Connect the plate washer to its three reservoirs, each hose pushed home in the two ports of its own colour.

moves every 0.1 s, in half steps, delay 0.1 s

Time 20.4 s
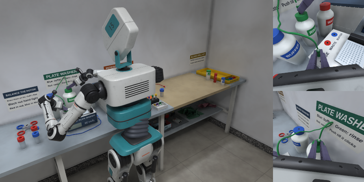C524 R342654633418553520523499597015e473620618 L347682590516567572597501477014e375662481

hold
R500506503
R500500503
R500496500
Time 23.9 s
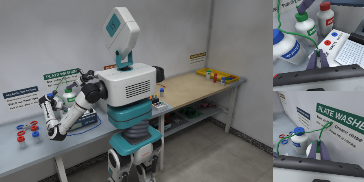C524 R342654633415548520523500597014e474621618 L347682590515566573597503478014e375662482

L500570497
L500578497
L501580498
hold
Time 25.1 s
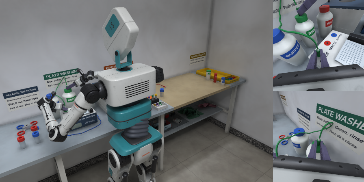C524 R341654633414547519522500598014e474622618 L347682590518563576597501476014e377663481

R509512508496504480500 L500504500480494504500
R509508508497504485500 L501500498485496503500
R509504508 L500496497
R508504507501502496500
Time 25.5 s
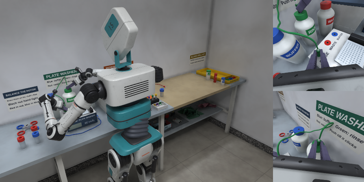C524 R342654633418554519523500597014e472618618 L347682590515569571598500478014e374661482

hold
L500496500499500502500
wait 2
R506508505 L501498498
R506512505500502497526 L501502498499500502526
L501504498
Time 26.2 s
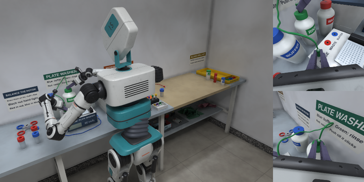C524 R342654633419555519523500597014e472618618 L347682590515569570598501478014e374661482

hold
hold
hold
hold
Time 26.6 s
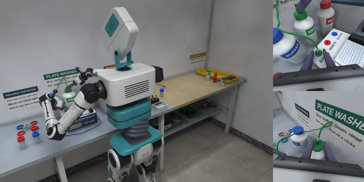C524 R343654634419555520524500597040e473618618 L348682590515570570598501478040e374661482

R501510498500500497500 L498500499
R517500496 L496476486
R536486492 L494448471
R553468487 L490422457
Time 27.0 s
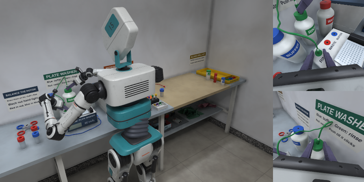C524 R344654633419556520524500597040e474618619 L347680588515570570598501478040e374660481

R564458481 L490404447500502500500
R577462474510494495500 L489398443501508508500
R586468471519488490507 L489402443501514517500
R579480470531480482500 L491424452500524531500
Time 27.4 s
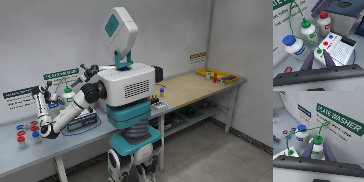C524 R358646629420556521522496597040e486615629 L345660577514570570597504476040e368652475

R567496471543474474500 L492452467499534544500
R557506473549470471500e519448511 L492472475501538548500
R549510476549466471500e513446506 L493482481500540550500
R546512477547464469500 L496492486497540550500
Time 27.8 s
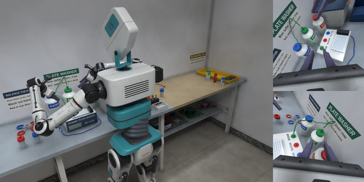C524 R373644623425562525502465594047e494607634 L343648569508573568584532455040e365644471

R542514478546464468500 L496496489495540549500
R539516479544464467500 L496498489494542547500
R539516479544464467500 L496500489494542547500
R538518480543464468500 L497504492492542546500
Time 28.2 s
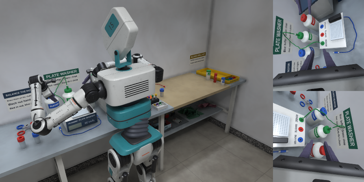C524 R383647618433569529467438571047e495597634 L342646566500577564549555432040e364640468

R535518480539462467500 L497504492491542545500
R535520480537460466500 L497506492491542545500
R535520480538460464500 L498510493491542545500
R534522479536460465500 L497512495488544545500
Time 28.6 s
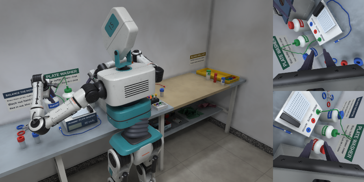C524 R391651614442574533435433536047e493589632 L341647564493580560503560420040e363637465

R533524480534458463500 L495514493486544544500
R534526482534456463500e483470480 L498520493485544542500
R533528480531456464500e481472479 L498522493483544541500
R531532482528456464500 L498528493482544540500
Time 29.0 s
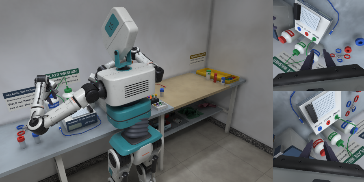C524 R399656610452579537413450493047e490582628 L341650562485582555458545421040e364635462

R531538482528456464500 L497540495482544540500
R530552484524460466500 L497564495482542537500
R526568485520466470500 L497588495484536531500
R516576490511478481500 L498602496490522518500
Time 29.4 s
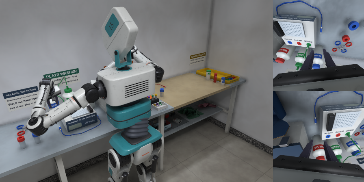C524 R406665606461583540412480456047e485580624 L340660561477584550424517437040e365634459

R510572495504492493500 L498602499
R504552498 L500578500
R501532498 L500550500
R500518500 L498526499
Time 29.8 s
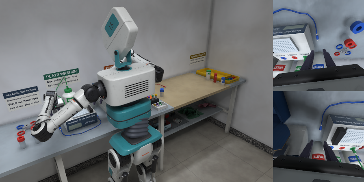C524 R409680604464584541416490447047e480586622 L340681561476584548417508445040e371641456

R500510500 L501514498
R500504500 L500506500
R500502500 L500504500
hold
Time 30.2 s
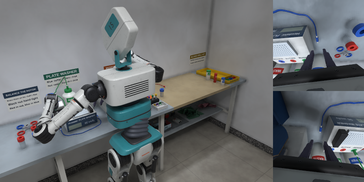C524 R409682604464584541416490447047e479588622 L340685560475584548417508444040e372643456

hold
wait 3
L500498500
hold
hold
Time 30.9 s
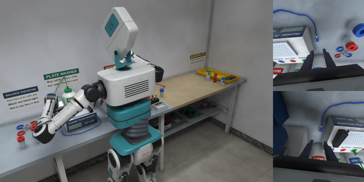C524 R408683604464584541416490447047e479588622 L340685560475584548417508444040e372643456

hold
R498522499 L497520500
R497544497 L496540502502502501500
R497552497502500501500 L497548500
R498552499500500503500 L500548500501502498500
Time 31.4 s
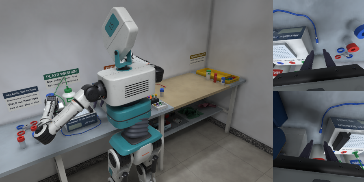C524 R408687604464584541416490447047e478592622 L339689561475584549417508445040e374645456

R498554499 L500548500
R498554499 L499550502
R501552498 L499550502
R500550500 L500546500
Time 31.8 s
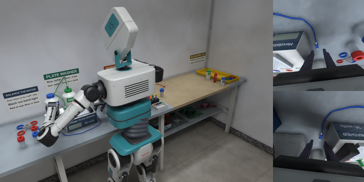C524 R408699604463584541416489447047e475600621 L339700561477584550416509446040e377649456

R500538500 L501534498
R500522500 L500520500
R500510500 L498508499
L500502500
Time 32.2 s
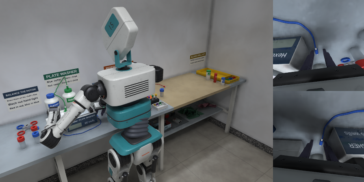C524 R408708604463583541416489447047e474606620 L339708561476584550416509446040e379652456

hold
R500502500500500500460 L500500500500500500460
R500500500500500500460
R500500500500500500460
hold
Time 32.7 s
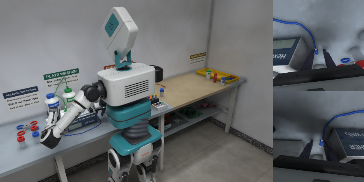C524 R408708604463583541416489447047e474606620 L339708561476583550416509446040e379652456

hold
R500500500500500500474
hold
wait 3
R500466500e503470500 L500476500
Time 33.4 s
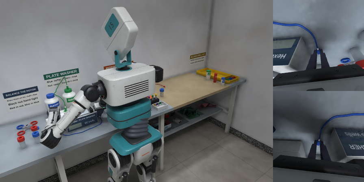C524 R408708604463583541416489447014e474606620 L339708561476583550416509446014e379652456

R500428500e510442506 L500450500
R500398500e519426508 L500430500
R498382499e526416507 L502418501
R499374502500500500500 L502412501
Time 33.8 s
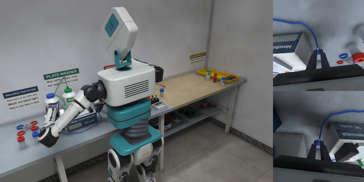C524 R408694604463583541416489447016e476596621 L339698561476583550417509446016e376648455

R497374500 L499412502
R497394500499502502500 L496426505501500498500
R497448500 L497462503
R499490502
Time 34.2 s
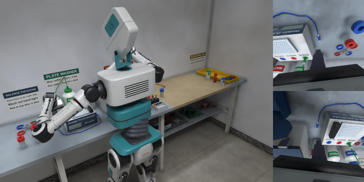C524 R407668604463583541416488447000e483579622 L339680561476583550417509446000e371641456

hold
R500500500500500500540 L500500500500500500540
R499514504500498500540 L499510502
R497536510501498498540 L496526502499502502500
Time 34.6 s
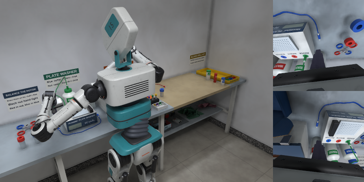C524 R407666604463583541416488448000e484578622 L338679561477583550417509446000e370641456

R495554515503496497540 L493538502497504503500
R495558515503492497540 L493542502497504503500
R498558511503490497521 L495540503499504504500
R498558509503492497500 L497540503499504504500
